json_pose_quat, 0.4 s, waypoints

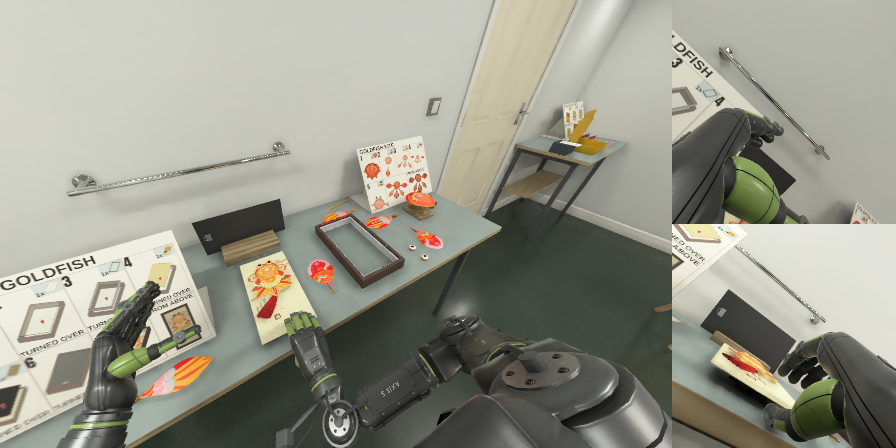R 406 -82 27, 81 2 -58, 58 1 81, 33, tips 17 32 125, 21 81 125, 4 81 125, -13 81 121, -27 83 109. L 422 108 255, 47 -88 10, -83 -48 -29, 96, tips 15 12 123, 21 -106 124, 4 -106 125, -13 -107 122, -28 -104 102. Base. Camera 97 -41 603, 70 -37 -60, -47 -88 0
{"right": {"position": [0.406, -0.082, 0.027], "rotation": [0.320, 0.622, 0.635, 0.328], "gripper": 0.033, "thumb": [0.017, 0.032, 0.125], "index": [0.021, 0.081, 0.125], "middle": [0.004, 0.081, 0.125], "ring": [-0.013, 0.081, 0.121], "little": [-0.027, 0.083, 0.109]}, "left": {"position": [0.422, 0.108, 0.255], "rotation": [0.282, 0.519, -0.425, 0.686], "gripper": 0.096, "thumb": [0.015, 0.012, 0.123], "index": [0.021, -0.106, 0.124], "middle": [0.004, -0.106, 0.125], "ring": [-0.013, -0.107, 0.122], "little": [-0.028, -0.104, 0.102]}, "base": [0.000, 0.000, 0.000]}

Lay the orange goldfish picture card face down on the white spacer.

{"right": {"position": [0.406, -0.083, 0.018], "thumb": [0.018, 0.032, 0.125], "index": [0.021, 0.080, 0.125], "middle": [0.004, 0.080, 0.125]}, "left": {"position": [0.423, 0.108, 0.255], "rotation": [0.282, 0.518, -0.426, 0.686]}}
